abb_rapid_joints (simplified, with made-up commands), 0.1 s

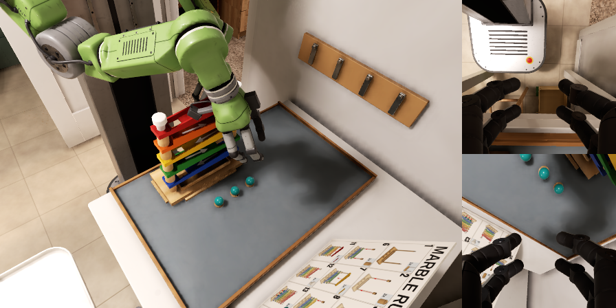R joints -28 -17 47 84 42 -108 -70, 474 50 987, 31 31 -90, -70 71 1, 40, tips 18 -28 147, 18 28 147, -18 28 147, -18 -28 147. L joints -9 -62 30 108 30 -97 -52, 136 186 811, -9 0 -100, 1 100 0, 44, tips 19 30 146, 18 -30 147, -18 -30 146, -18 30 147. Torso joints 825. Base. Camera 752 -263 1446, -48 44 -76, 62 78 6
T_ROB_R: MoveAbsJ [-28.1,-17.3,47.0,84.2,42.0,-107.9,-70.2], v10, fine, tool0;
T_ROB_R: g_MoveTo 40.2;
T_ROB_R: Set_thumb [18.0,-28.0,147.0];
T_ROB_R: Set_index [18.4,28.3,146.8];
T_ROB_R: Set_middle [-18.4,27.6,146.8];
T_ROB_R: Set_ring [-18.4,-27.9,146.7];
T_ROB_L: MoveAbsJ [-9.1,-62.3,29.9,108.1,30.1,-96.7,-52.1], v10, fine, tool0;
T_ROB_L: g_MoveTo 43.8;
T_ROB_L: Set_thumb [18.5,29.9,146.2];
T_ROB_L: Set_index [18.4,-29.8,146.7];
T_ROB_L: Set_middle [-18.4,-29.9,146.2];
T_ROB_L: Set_ring [-18.4,30.1,146.6];
Set_torso [825.3];
Set_base [0.0,0.0,0.0];

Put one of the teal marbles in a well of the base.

T_ROB_R: MoveAbsJ [-18.0,-19.9,40.4,86.8,51.2,-100.6,-98.3], v500, fine, tool0;
T_ROB_R: Set_thumb [18.1,-27.3,147.0];
T_ROB_R: Set_index [18.4,27.6,146.8];
T_ROB_R: Set_middle [-18.4,27.0,146.8];
T_ROB_R: Set_ring [-18.4,-27.5,146.7];
T_ROB_L: MoveAbsJ [-9.1,-62.3,29.9,108.1,30.1,-96.7,-52.2], v10, fine, tool0;
T_ROB_L: g_MoveTo 43.4;
T_ROB_L: Set_thumb [18.5,30.0,146.2];
T_ROB_L: Set_index [18.4,-29.9,146.6];
T_ROB_L: Set_middle [-18.4,-30.0,146.2];
T_ROB_L: Set_ring [-18.4,30.2,146.5];
Set_base [0.0,0.1,0.0];
